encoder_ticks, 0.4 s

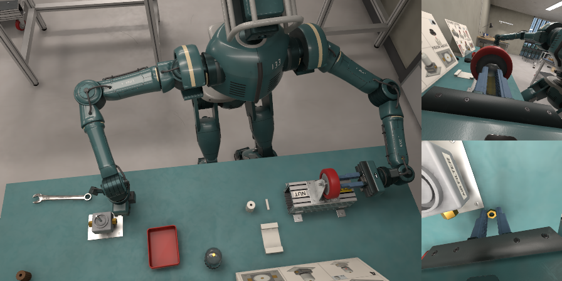R joints 76 91 -91 99 -93 74 107, 354 -520 13, 0 -1 -100, -99 16 -1, 20. L joints 61 52 -70 70 -12 81 -100, 497 192 166, -12 -99 3, -99 12 -2, 17. Torso joints 330. Base. Camera 778 -345 1204, -45 14 -88, 25 97 2
2910,3085,1009,3172,995,2895,3270,20,2746,2643,1248,2847,1911,2970,905,17,330,0,0,2048

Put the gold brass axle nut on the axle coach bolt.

2910,3085,1010,3172,995,2895,3270,13,2746,2642,1248,2847,1911,2971,905,17,330,0,0,2048
